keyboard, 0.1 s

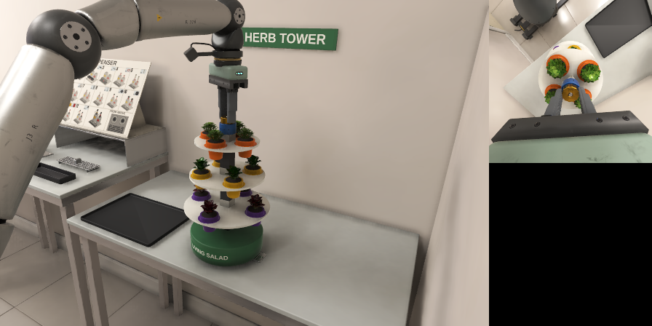R -37 188 819, 0 100 0, -50 0 87, 31. Base. Camera 560, 1 35 94, 100 -2 0

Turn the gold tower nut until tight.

> e10 x8
